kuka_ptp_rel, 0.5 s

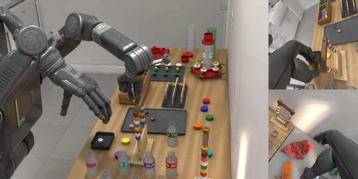R joints 134 58 -78 98 -87 103 -140, 436 -303 432, 0 0 -100, 100 0 0, 96, tips 15 -12 123, 21 106 124, 4 106 125, -13 107 122, -28 104 102. L joints 137 -11 -140 56 144 -114 157, 486 60 278, 0 0 -100, 50 -87 0, 14, tips 15 -31 124, 24 -59 125, 6 -60 125, -10 -43 56, -22 -42 51. Torso joints 234. Base. Camera 745 -1080 914, -20 87 -46, 98 20 -5

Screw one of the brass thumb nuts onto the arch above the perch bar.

L: PTP_REL {A1 0.08, A2 0.34, A3 0.01, A4 0.57, A5 -0.15, A6 0.31, A7 0.09}
L: GRIP(0.6)
